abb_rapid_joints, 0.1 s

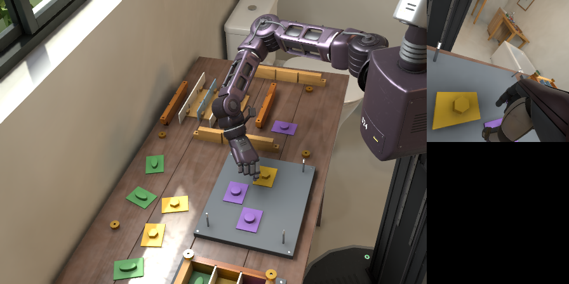R joints 83 57 -108 106 118 -51 -74, 387 -144 69, -1 1 -100, -27 96 1, 25, tips 13 13 104, 12 65 105, 5 36 62, -9 33 55, -18 33 50. Torso joints 692. Base. Camera 615 807 1076, -10 -74 -67, -98 20 -7
MoveAbsJ [82.8,57.0,-108.4,106.4,118.2,-51.0,-74.4], vmax, fine, tool0;
g_MoveTo 24.8;
Set_thumb [12.7,13.4,104.4];
Set_index [12.4,65.5,105.2];
Set_middle [4.8,36.2,61.8];
Set_ring [-8.7,33.5,55.2];
Set_little [-18.0,32.7,49.7];
Set_torso [691.7];
Set_base [0.0,0.0,0.0];

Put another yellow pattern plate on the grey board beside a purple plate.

MoveAbsJ [83.9,52.8,-109.4,101.3,116.6,-42.3,-61.5], vmax, fine, tool0;
g_MoveTo 24.7;
Set_thumb [12.8,13.5,104.4];
Set_index [12.3,66.1,105.3];
Set_middle [4.8,36.3,61.9];
Set_ring [-8.8,33.5,55.2];
Set_little [-17.7,32.7,49.7];
Set_torso [692.7];
Set_base [0.0,-0.1,0.0];
